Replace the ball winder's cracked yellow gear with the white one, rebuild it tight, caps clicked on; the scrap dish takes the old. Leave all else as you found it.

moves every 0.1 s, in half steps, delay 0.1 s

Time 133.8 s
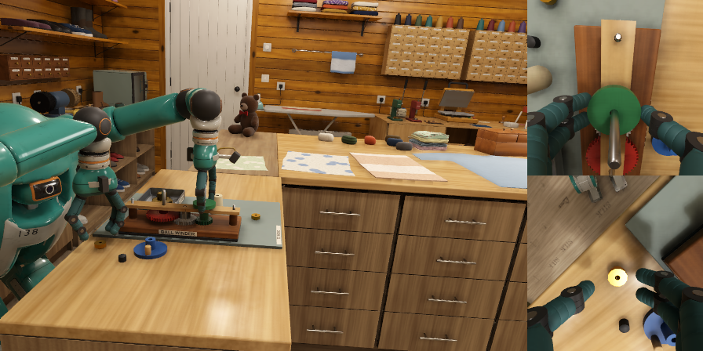C517 R417595439500600500566500575044t500469646i512530647m488530647e387550372 L472583467500600500499500400051t500535646i512467647m488467647e449533537

L534454523500470500500
L533476523500442500500t500503500
L520498517500418500500t500501500
L516506512500408500500
L516508510500406500500
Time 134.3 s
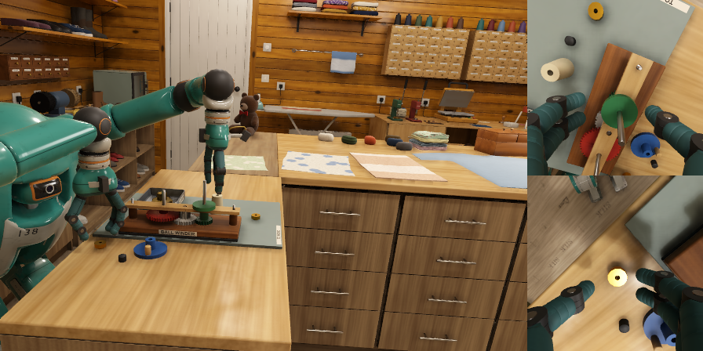C517 R417595439500600500566500575044t500469646i512530647m488530647e387550372 L478574472500600500539500408063t500541646i512461647m488460647e447528538

L521512514500406500500
L528514521500406500500
L533516523500404500500e498496507
L532518521500404500500
L532516521500406500500
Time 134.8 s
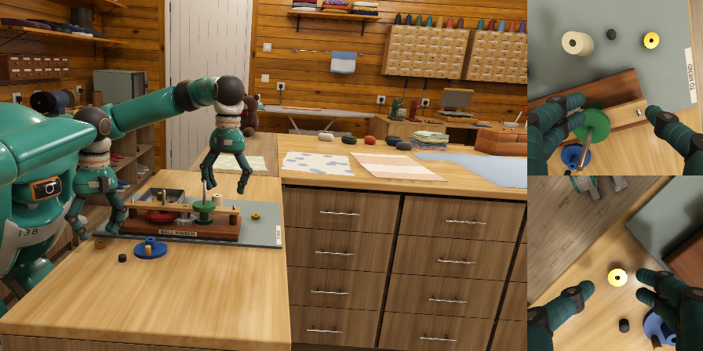C517 R417595439500600500566500575044t500469646i512530647m488530647e387550372 L485577476500600500596500473064t500541646i512460647m488460647e447528540

L532518521500406500500
L533518523500406500500
L533518523500406500500
L532516521500406500500
L530518522500406500500
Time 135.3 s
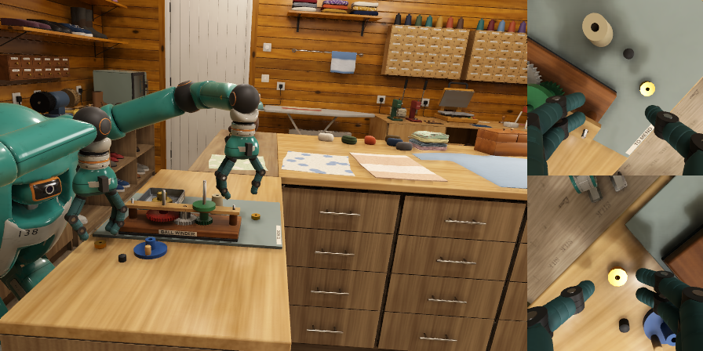C517 R417595439500600500566500575044t500469646i512530647m488530647e387550372 L493582482500600500581500558064t500541646i512460647m488460647e447529541

L527516519500406500500
L524514517500406500500e499496496
L522516516500414500500
L521520514500428500500
L518536511502458499500
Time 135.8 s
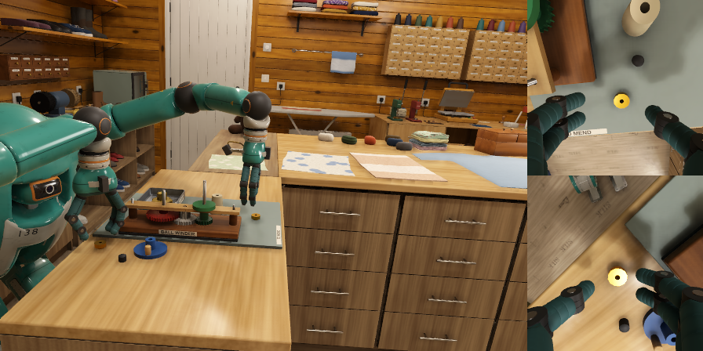C517 R417595439500600500566500575044t500469646i512530647m488530647e387550372 L500585487500600500516500599064t500541646i512460647m488460647e448530540

L513546508
L506532506
hold
hold
hold
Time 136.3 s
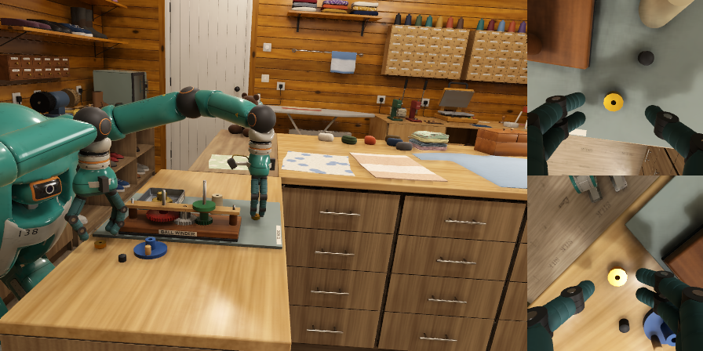C517 R417595439500600500566500575044t500469646i512530647m488530647e387550372 L503594490500600501490499599064t500541646i512460647m488460647e449533540

R502514499500498500500t500504500i500495500m500495500 L502512499t500496500i500504500m500504500
R502528499500496500500t500505500i500494500m500494500 L502524499t500488500i500512500m500512500
R500530500t500505500 L500528500t500488500i500512500m500512500
R500522500t500501500i500498500m500499500 L499522498t500488500i500512500m500512500
R500512500t500505499i500496499m500496499 L498514501t500498500i500502500m500502500
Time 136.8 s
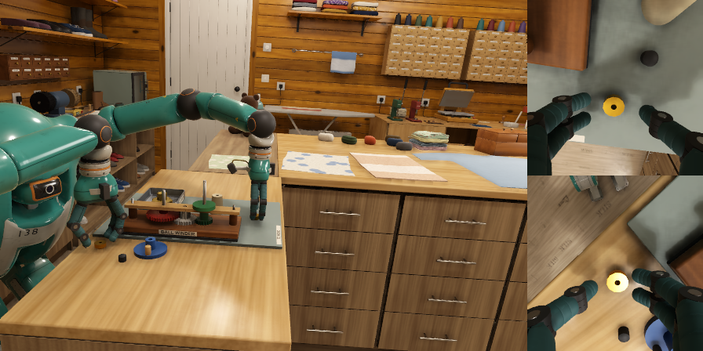C517 R418600439499600500565500576034t500473646i512525647m488525647e387553372 L504598490500600501490499600047t500532646i512469647m488468647e449535541

R500504500t500502500i500498500m500498500 Lt500493498i500505499m500505499
Rt500505499i500496499m500496499 Lt500499500i500501500m500501500
Rt500499500i500499500m500500501 Lt500493499i500505499m500505499
Rt500500501m500500501 Lt500498500i500503500m500503500
Ri500501500m500501500 Lt500497499i500503499m500503499
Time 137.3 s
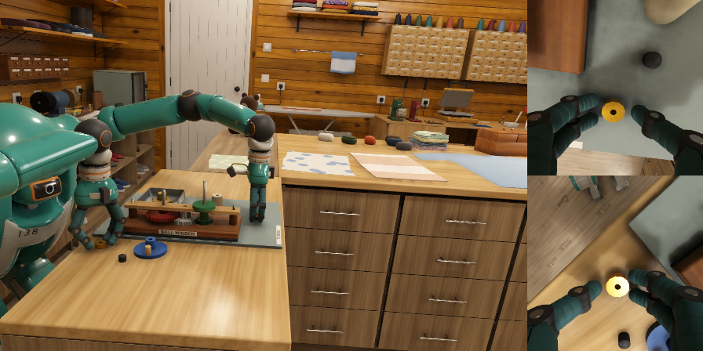C517 R417601439500600500565500576027t500477645i512522646m488522646e387554372 L503599490500600501490499600033t500525645i512475646m488475646e450536541

Rt500504500i500495500m500494499 Lt500500501i500501501m500501501
R501500502t500506499 L502500499t500497501i500504501m500504501
R501502502t500506500m500495500
Rt500505500i500495500m500495500 Lt500495500i500505500m500505500
Rt500504500i500495500m500496500 Lt500495500i500506500m500506500
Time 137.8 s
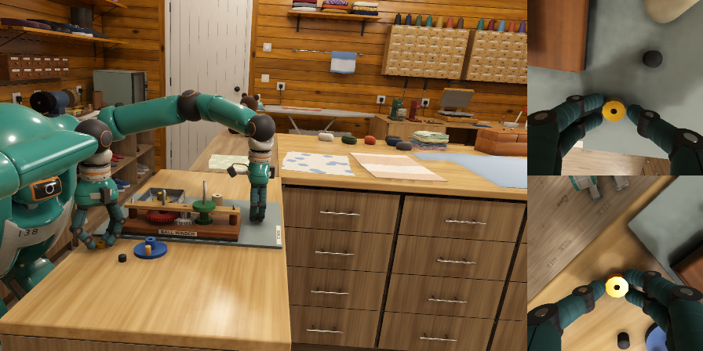C517 R418602439500600500565500576018t500482645i512517646m488518646e387554372 L504599490500600501490499600024t500521646i512480647m488480647e450536541

Rt500500499i500498500m500495500 Lt500495500i500506500m500506500
Rt500504498i500498499m500497499 Lt500495500i500506500m500506500
Rt500510496i500495497m500494497 Lt500499499i500502499m500502499
R500500500t500515494i500491496m500492496 Lt500494498i500505498m500504498
R500496500t500513495 Lt500489495i500508496m500507496
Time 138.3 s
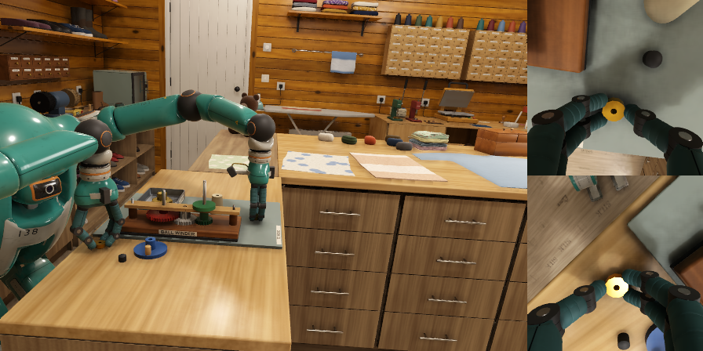C517 R418602439500600500565500576015t500483645i512515646m488516647e387554372 L504599490500600501490499600016t500518646i512484648m488484647e450536541

R501486502m500491497 Lt500485494i500511496m500510496
R501470502 Lt500486494
R503458510
R508450525500498500500 L500496500
R515446539 L499484498
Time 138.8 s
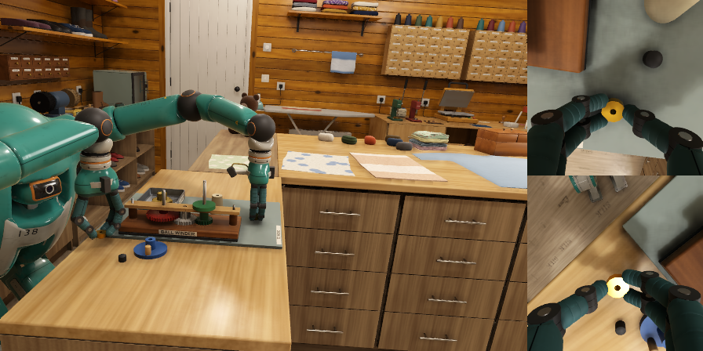C517 R418596440500600500565500576014t500484645i512515646m488516646e388551373 L504599490500600501490499600014t500516645i512485647m488485646e450536541

R517448547 L496462495
R518452551500498500500 L488442483
R519452553 L475434462
R518452555500498500500e525464553 L465434444500498500500
R518454555500496500500e521458554 L461436437
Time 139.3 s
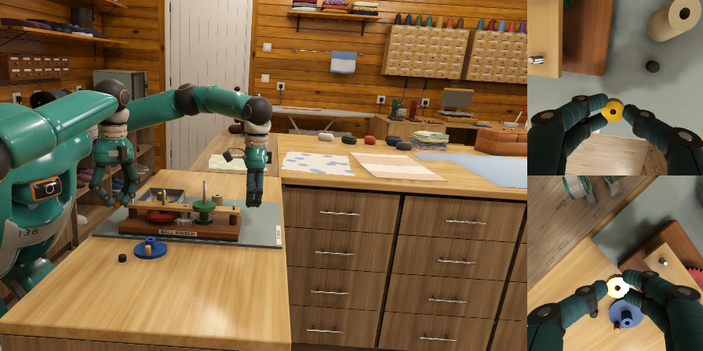C517 R423581454499600500563500577014t500484645i512515646m488516646e397543386 L500586484500600500490500599014t500516645i512485647m488485646e448531538

R518466551e516460550 L461442437
R516492545e511468543 L461458437
R513514534 L466484446
R507524517 L482516468
R502524506 L494530487
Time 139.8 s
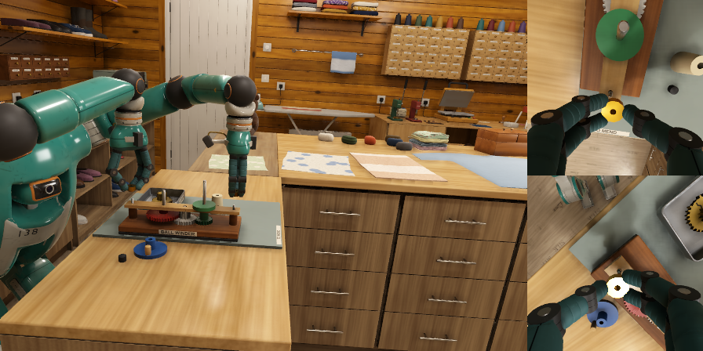C517 R427577466499600500562501578014t500485645i512515646m488516646e401534398 L490576468500600500489500599014t500516645i512485647m488485646e445525527

R501514502 L499520498
R500504500 L501504502
hold
hold
hold
hold
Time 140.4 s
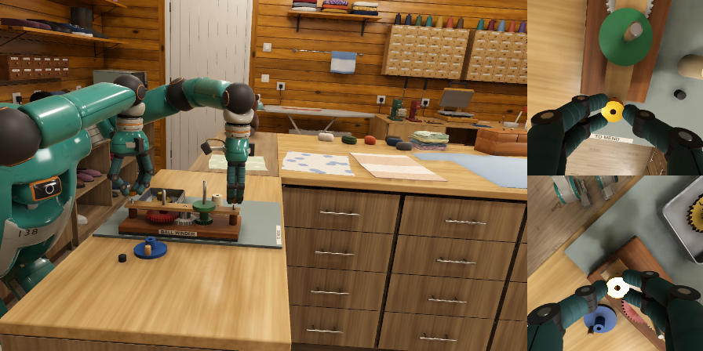C517 R427580466500600500562500578014t500485645i512515646m488516646e402536398 L490580467500600500489500599014t500516645i512485647m488485646e445527526

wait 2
R500502500 L499504503
R498506501 L499508503
R498508501 L501508502
R500510500 L500508500
R500510500 L500510500
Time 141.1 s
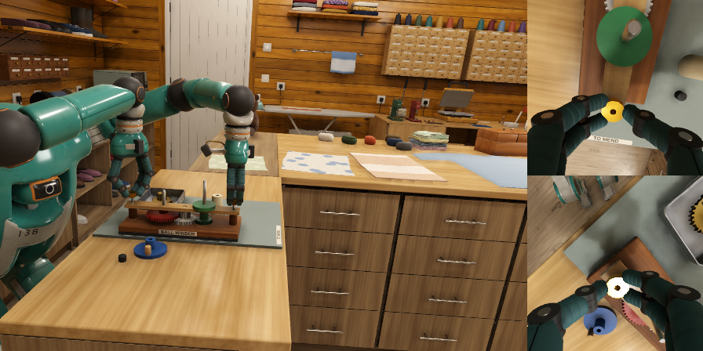C517 R427581466500600500562500578014t500485645i512515646m488516646e402537398 L490581468500600500489500599014t500516645i512485647m488485646e446527527

R500510500 L500512500
hold
R500502500
hold
hold
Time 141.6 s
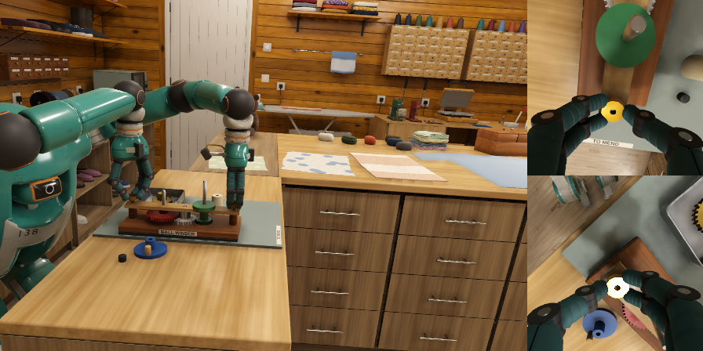C517 R427583466500600500562500578014t500485645i512515646m488516646e402538397 L490583468500600500489500599014t500516645i512485647m488485646e446528528

R501504502500508500500t500509497i500492497 L500504500500508500500t500489496m500508498
R501508502500518500500m500492497 L500508500500518500500t500490496i500509496m500507498
R500506500500538500500t500508498i500493498 L500506500500536500500i500509497
R500502500500558500500i500494498m500493497 L500504500500558500500t500491497
R500500500500584500500t500508497e494480500 L502504499500584500500i500508497
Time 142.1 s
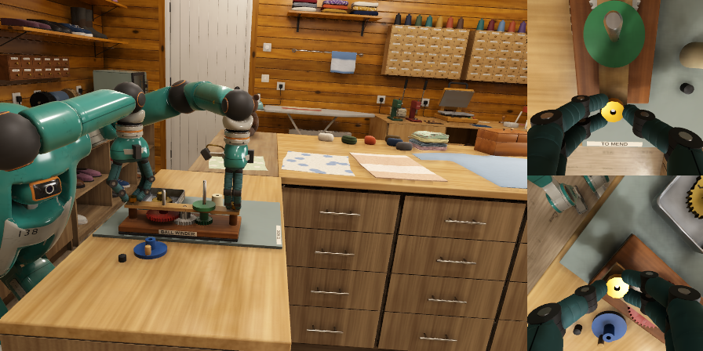C517 R427584467500600500577500563014t500484645i512515646m488515646e402538397 L490584467500600500510500600014t500516645i512485646m488485646e446528528

R501500502500604500500i500495498 L502504499500606500500m500506498
R499500503498614501500m500494498 L502504499500614500500
R501500502498616501500e492476502 L502504499500616500500t500491497
R501500502500614500500t500507497 L500504500502616499500
R501500502499616498500 L500502500502616499500e501504497
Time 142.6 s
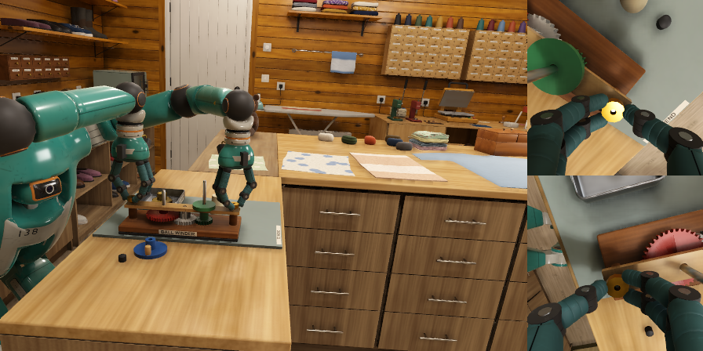C517 R427584467500600500598500481014t500484645i512515646m488516646e400532398 L490584467500600499583500556014t500516645i512485646m488485646e448531528

R501500502500616500500e490468507 L499502498503616501500i500507498
R501500502500614500500 L499502498500616500500
R502500499500614500500 L500504500500616500500
R502500499500616500500 L500504500500616500500
R502500499498616501500e487470506 L499502498500616500500
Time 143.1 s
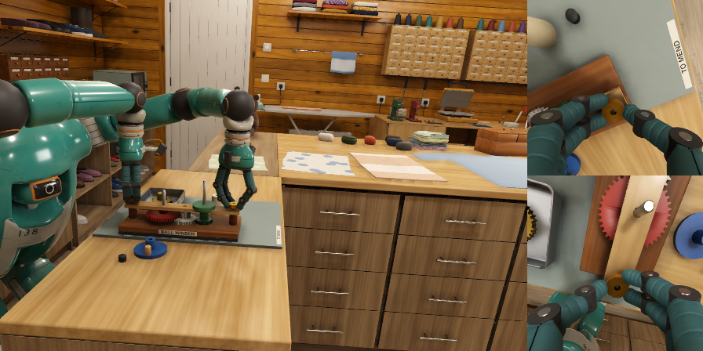C517 R427584467500600500519500402014t500484645i512515646m488516646e397525399 L490584467500600500582500443014t500516645i512485646m488485646e448533528

R502500499498616501500 L498502501500616500500
R502500499500616500500 L498502501502616499500
R500500500500616500500 L498502501502616499500
R500500500500616500500e485468511 L498502501500614500500
R500500500498614501500 L498502501500614500500
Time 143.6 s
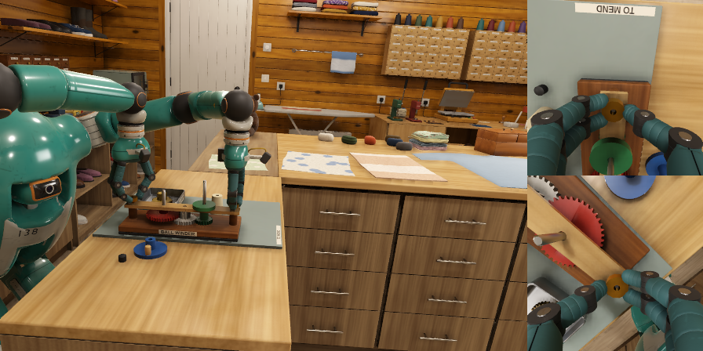C517 R428584467500600500422500438014t500484645i512515646m488515646e394518401 L490584467500600500488500401014t500516645i512485647m488485646e449536528

R499500498498614501500 L499502503500616500500
R499500498500616500500e483468514 L499502503500616500500
R499500498500616500500 L499502503500616500500
R499500498500616500500 L499502503500616500500
R498500501498614501500e480466523 L501502502500616500500e501502502
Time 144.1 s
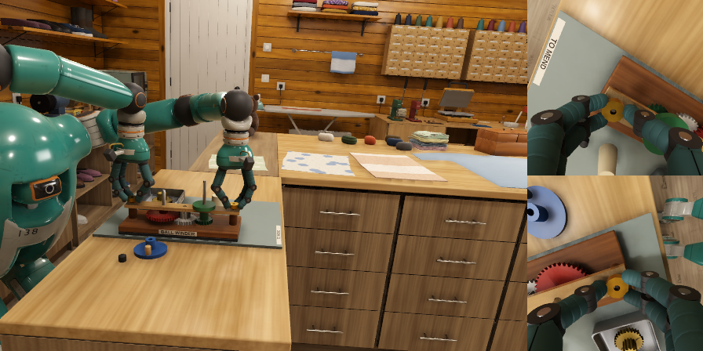C517 R428584466500600500408500540014t500484645i512515646m488515646e390509404 L489584467500600500407500464014t500516645i512485647m488485646e450538529

R498500501498614501500 L501502502500614500500
R498500501500614500500e486478517 L501502502500612500500
R498500501500606500500e490486509 L501502502500606500500
R500500500500568500500 L501502502500568500500
R500500500500526500500 L500502500500526500500
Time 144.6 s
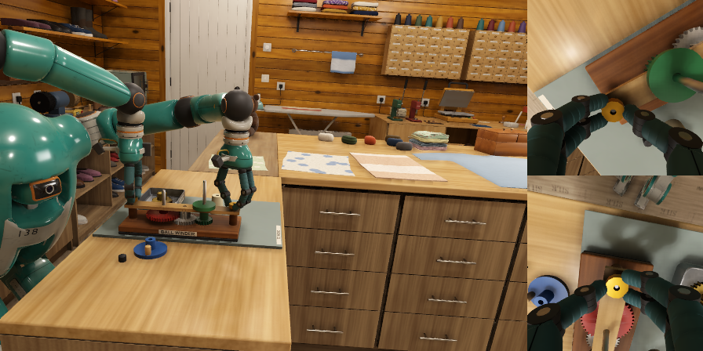C517 R427584466500600500479500598014t500483645i512515646m488515646e386502409 L489584467500600500416500554014t500516645i512485647m488485646e450539529

L500502500
hold
Rt500506498i500497499m500495498 Lt500493497i500506498m500505499
R500500500500496500500t500502500i500499500m500498500e505506494 L500502500500496500500t500497499i500502499m500502499
R500500500500492500500t500499500i500501500m500501500e509514489 L500502500500492500500t500501500i500499500m500499500
R500500500500472500500t500498500i500502500m500502500e519532475 L500502500500470500500t500502500i500498500m500498500
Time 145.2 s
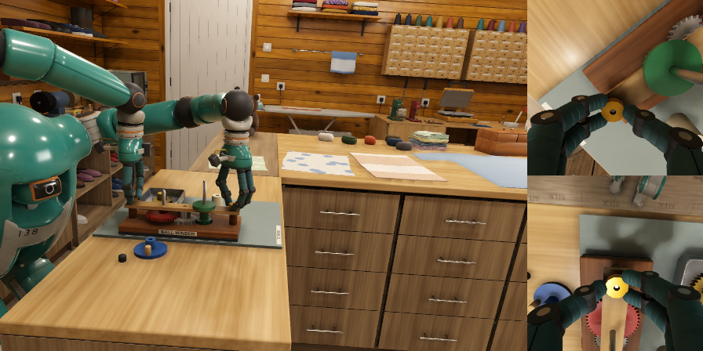C517 R427584466500600500489500599015t500483645i512515646m488515646e385502409 L489584467500600500422500563015t500516645i512484647m488485647e450539529

R502500499500446500500t500497500i500503500m500503500e526544469 L499502498500446500500t500503500i500497500m500497500
R502500499500418500500t500496500i500504500m500504500 L499500498500418500500t500504500i500496500m500496500
R502500499500396500500t500495500i500505500m500505500 L499500498500396500500t500507500i500494500m500494500
R501500502500386500500 L499498498500386500500
R501500502500386500500 L499500498500384500500t500503500i500497500m500497500
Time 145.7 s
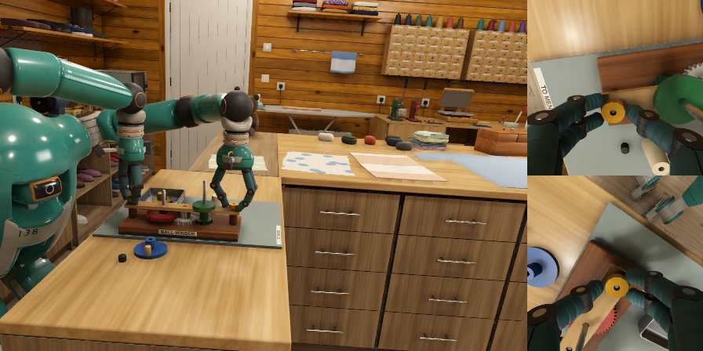C517 R428584466500600500435500576024t500478646i512519646m488520646e391512403 L489584467500600500400500509024t500521646i512480647m488480647e450539529

R501500502500386500500i500502501 L501500497500384500500
R501500502502384499500e514528491 L501500497500384500500e497488497
R501502502502382499500 L501500497498384501500
R501500502500384500500 L502500499500384500500
R499502503500384500500 L503500501500382500500
